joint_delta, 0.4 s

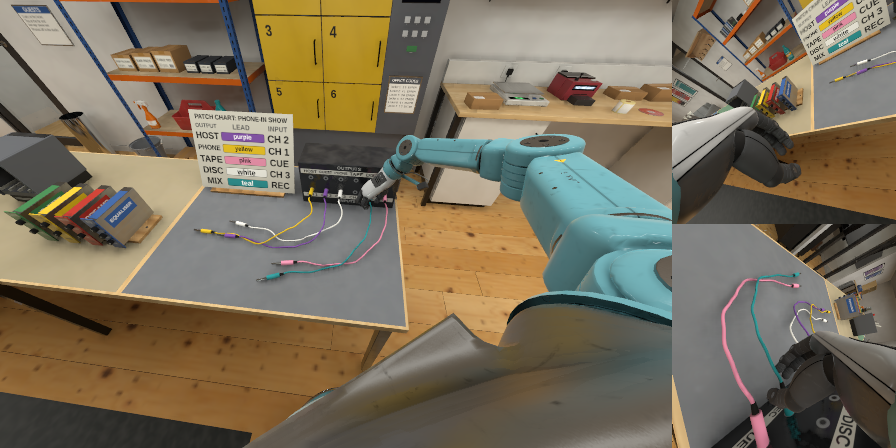R joints 78 55 -96 62 123 -49 -99, 548 -404 930, 28 -19 -94, 15 98 -15, 25, tips 15 27 124, 23 66 125, 7 67 125. L joints 21 55 10 123 55 -98 21, 428 398 1123, 0 0 -100, -100 0 0, 24, tips 15 -28 124, 24 -67 126, 7 -66 125. Torso joints 395. Base. Head -28 48. Camera 111 -37 1449, 59 -31 -75, -47 -88 0

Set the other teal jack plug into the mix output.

R553562479629437514634501t500500500i500500500m500500500 L500500499500500500500501t500500500i500500500m500500500 B500500500
